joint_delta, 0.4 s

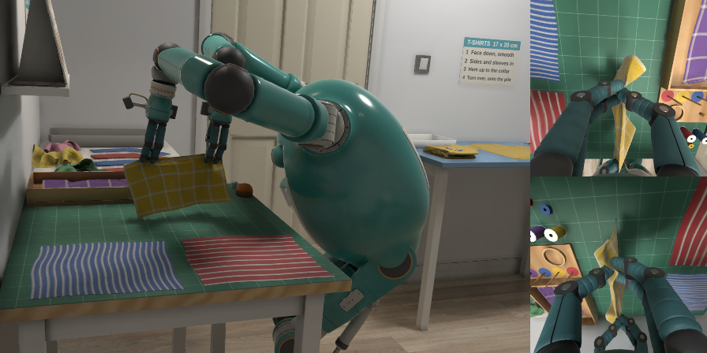R joints 151 14 -81 88 111 -82 -4, 331 198 149, 13 3 -99, -33 94 -2, 0, tips 0 -14 143, 12 -3 144, -12 -2 144. L joints 121 86 -68 120 -81 94 -8, 476 246 151, 19 4 -98, 32 -95 2, 0, tips 0 6 142, 12 0 146, -12 -4 144. Torso joints 350. Base. Camera 205 1540 412, 0 -98 -22, -100 -1 6

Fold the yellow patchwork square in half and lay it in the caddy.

R498500498496494501495500t500519490i500486492m500486491 L498497499491492500493500t500484491i500517490m500512494 B500500500
